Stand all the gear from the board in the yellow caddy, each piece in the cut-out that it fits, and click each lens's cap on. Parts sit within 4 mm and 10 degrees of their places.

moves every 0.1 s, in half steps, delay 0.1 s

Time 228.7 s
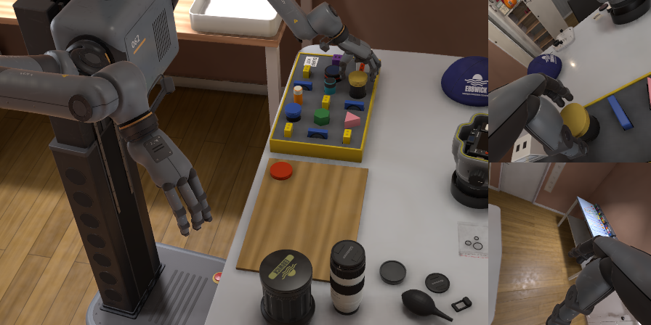C543 R463729473500600500564500423096t517487622i529606623m506607625r482607621e363692518 L565850711499600500400499509072t516498624i528409625m506409625r487460563e475744730

L496462495r500500501
L481460474
L461466455
L443486435t501499500
L436504424
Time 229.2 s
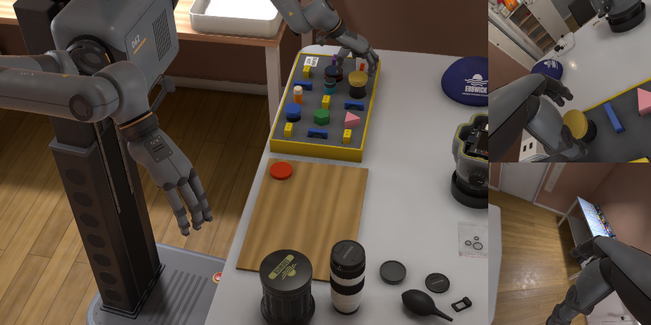C543 R463729473500600500564500423096t517487622i529606623m506607625r482607621e363692518 L561842706499600500400499509076t516500624i528408625m506407625r487460566e472737733

L432516419
L432520419e488520503
L432522419
L433522421
L433520421
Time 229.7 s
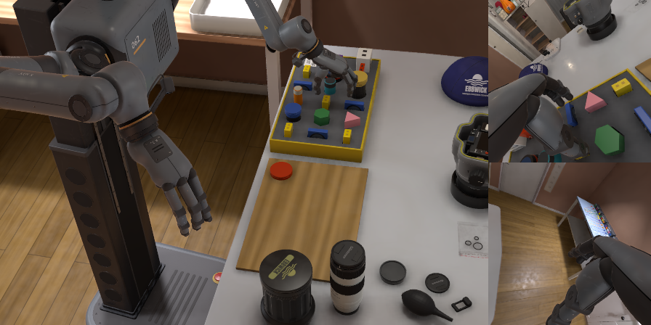C543 R463729473500600500564500423096t517487622i529606623m506607625r482607621e363692518 L543845685499600500400499509075t517498624i528408625m506407625r487460566e468740735

L432522419
L432522419e491554490
L432522419e492558486
L435526420e488566480
L435532422e484574473
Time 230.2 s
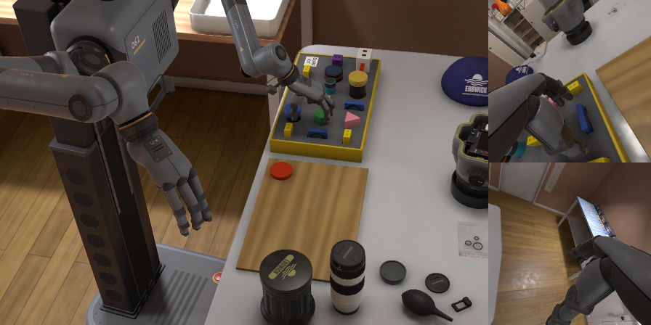C543 R462729473500600500564500423096t517487622i529606623m506607625r482607621e363692518 L525851663499600500400499509075t517498624i528408625m506407625r487460566e464754733

L436538424e481578468
L439542428e481576462
L445544434e483568459
L454542444e483556461
L469538463e488542470
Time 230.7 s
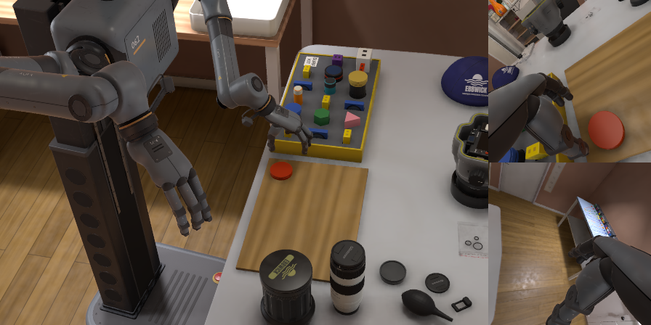C543 R462729473500600500564500423096t517487622i529606623m506607625r482607621e363692518 L510860645499600500400499509075t517498624i528408625m506407625r487460566e460774724

L482530480e492526479
L492516492
hold
L500502500
hold
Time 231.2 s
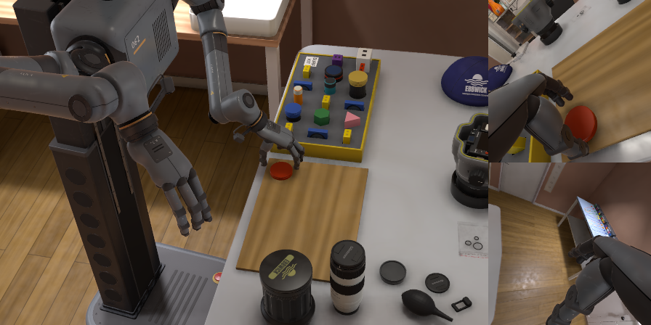C543 R463729473500600500564500423096t517487622i529606623m506607625r482607621e363692518 L504867638499600500400499509075t517498624i528408625m506407625r487460566e458780719

hold
L500508500499500498500
L500516500501500496500
L500522500
L500524500499500498500
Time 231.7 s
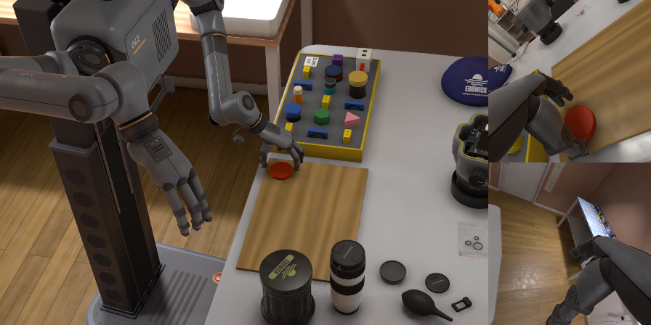C543 R463729473500600500564500423096t517487622i529606623m506607625r482607621e363692518 L504869638500600500400500509075t517498624i528408625m506407625r487460566e457781718

L500520500
L500514500
hold
hold
L500500500
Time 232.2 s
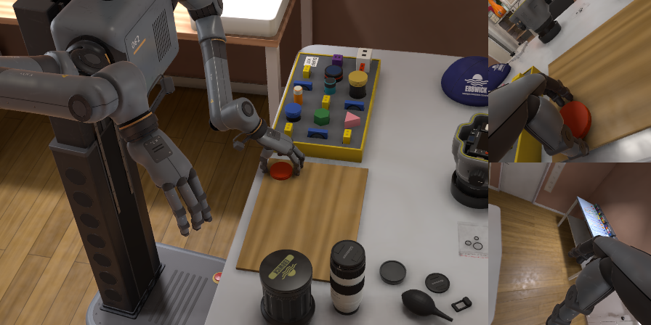C543 R463729473500600500564500423096t517487622i529606623m506607625r482607621e363692518 L504873638501600500400501509075t517498624i528408625m506407625r487460566e456783716

hold
Lt500497500i500502500m500503500
Lt500495500i500504500m500505500
hold
Lt500495500i500504500m500505500
Lt500495500i500504500m500505500
Lt500495500i500504500m500505500
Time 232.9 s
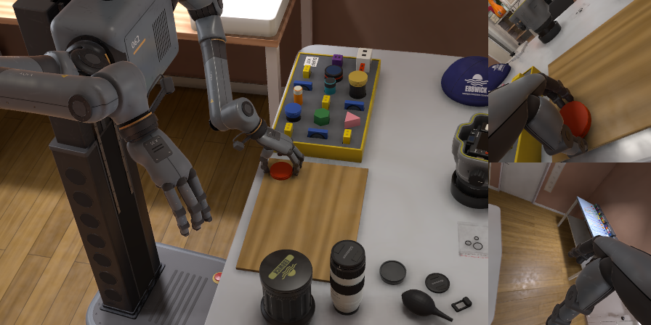C543 R462729473500600500564500423096t517487622i529606623m506607625r482607621e363692518 L504873638501600500400501509065t517494624i527412625m506413625r487460566e456783716

Lt500495500i500504500m500505500
Lt499500500i500504500m500501500
Li500504500
Lt500498500i500500499m500501500
Lt501493500i500501500m500503499
Lt501489500i500502500m500505499r500500497
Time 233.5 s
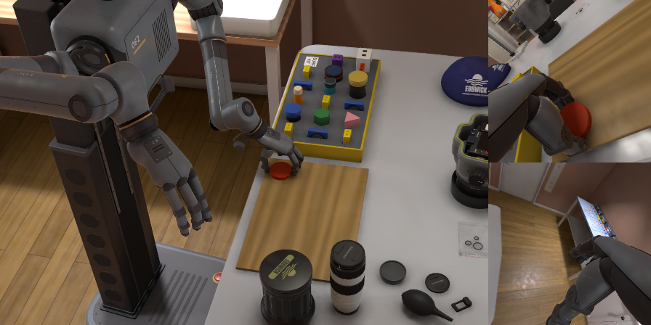C543 R463729473500600500564500423096t517487622i529606623m506607625r482607621e363692518 L504873638501600500400501509061t517493623i527417625m506416625r487460566e456783716

L500498500t501487500i500505500m500506499
L501482502r500500497
L504460505i500506500m500506499r500500497
L510440520r500500497e511462532
L517428539r500500497e515442546
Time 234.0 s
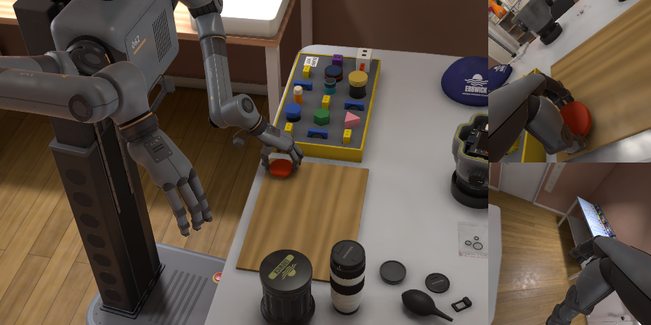C543 R463729473500600500564500423096t517487622i529606623m506607625r482607621e363692518 L504869638501600500400501509058t517491624i527417625m506417624r487460563e456781718

L526426557e514426552
L532430570r500499497e513412555
L539444583e511402549
L541460590501500502500e511398541
L545474596r500499499e508404531
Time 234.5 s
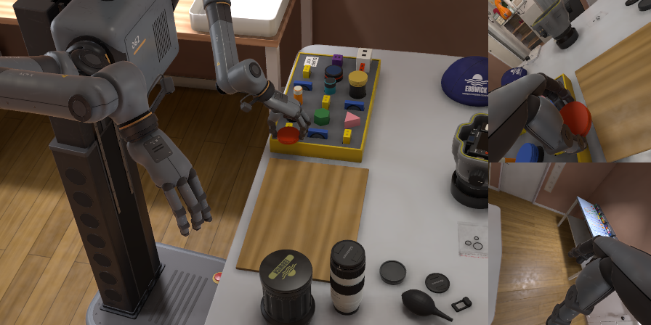C543 R463729473500600500564500423096t517487622i529606623m506607625r482607621e363692518 L512851654501600500400501509058t517491624i527417625m506417624r487459558e460761732

L547482597e508412521
L546486599e509418512
L546486599r500499499
L546486599
L546488599
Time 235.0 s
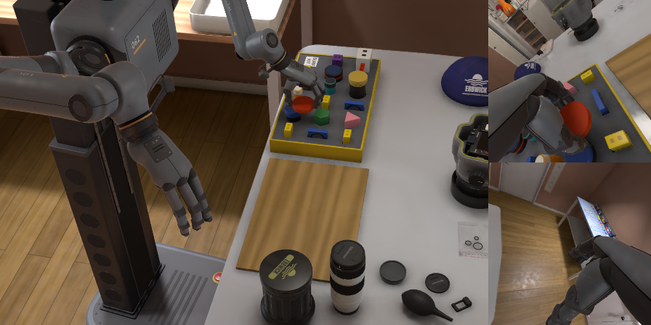C543 R463729473500600500564500423096t517487622i529606623m506607625r482607621e363692518 L524846680500600500400500509058t517491624i527417625m506417624r487458557e462737737

L546492599
L546496599
L546500599501500502500
L546504601
L548510599
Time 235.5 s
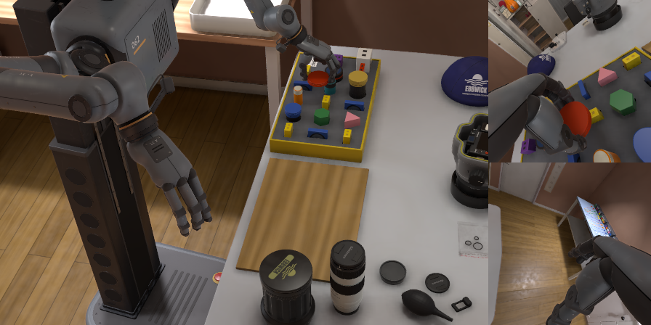C543 R462729473500600500564500423096t517487622i529606623m506607625r482607621e363692518 L535844704500600500400500509058t517491624i527417625m506417624r486457557e461729737

L545516598
L540528585
L531538568
L520542542
L512534522
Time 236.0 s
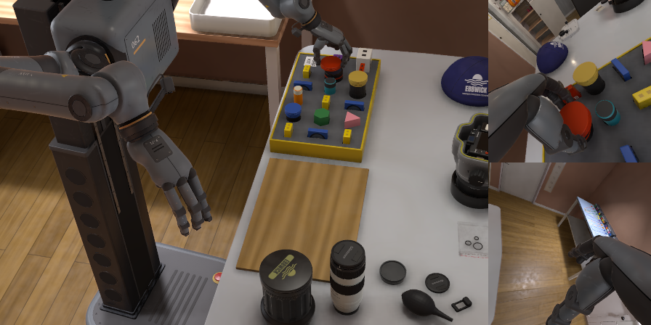C543 R463729473500600500564500423096t517487622i529606623m506607625r482607621e363692518 L547850731499600499400499509058t517491624i527417625m506417624r486457557e458744737

L504520507502498499500
hold
hold
hold
L501506502499500498500
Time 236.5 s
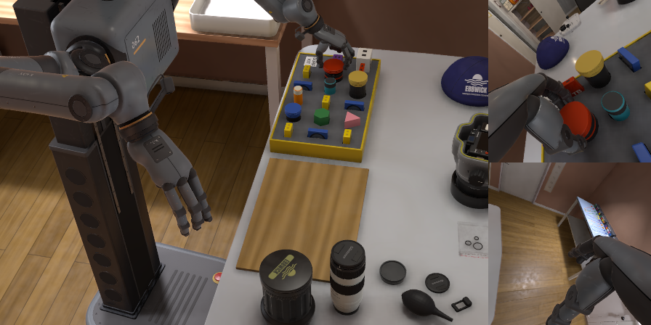C543 R462729473500600500564500423096t517487622i529606623m506607625r482607621e363692518 L549855734499600500400499508058t517491624i527417625m506417624r486457556e458750736

L501514502
L498518501499500498500
L502518499
L500512500
hold
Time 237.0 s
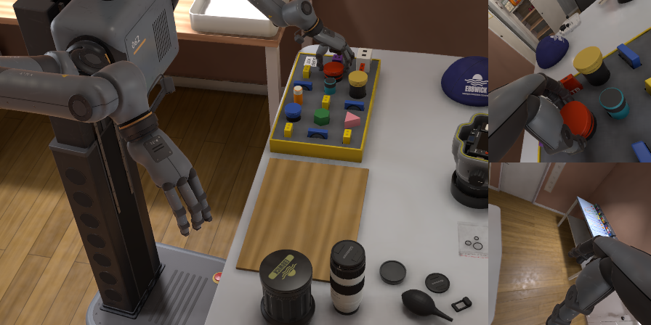C543 R462729473500600500564500423096t517487622i529606623m506607625r482607621e363692518 L549858734501600500400501508058t517491624i527417625m506417624r486457556e457754735

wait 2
Lt500494500i500503500m500503500
Lt500501500i500501500m500501500
Li500499500m500499500
Lt500501500i500498500m500498500
Lt500502500i500497500m500497500
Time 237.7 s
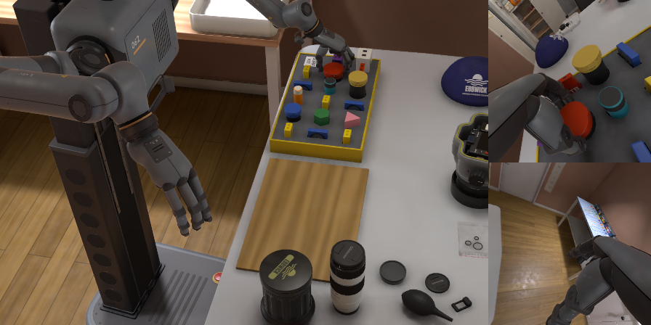C543 R462729473500600500564500423096t517487622i529606623m506607625r482607621e363692518 L549859734501600500400501509061t517493624i527416625m506416625r486457556e457755735

Lt500503500i500497500m500497500
Lt500506500i501493500m500493500r500501504
Lr500501505
Lr500501505
Lt500501500r500501505
L500492500r500501505
